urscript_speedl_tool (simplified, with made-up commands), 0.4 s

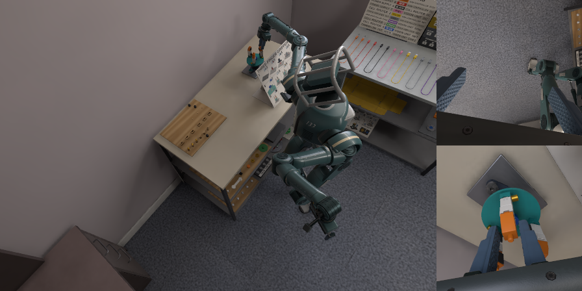R 97 1356 1580, -23 97 -9, 32 -1 -95, 27. L 232 1170 290, 0 100 0, -35 0 94, 110. Base. Camera 1548, -13 85 50, 99 15 0

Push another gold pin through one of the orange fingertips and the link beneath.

right: speedl(in_tool([-0.091, 0.067, -0.048, 0.13, -0.03, -0.23]), a=5)
right: rq_move(193)
left: speedl(in_tool([0.000, 0.000, 0.000, 0.00, 0.00, 0.00]), a=5)
left: rq_move(0)
set_base([0.000, 0.000, 0.000])
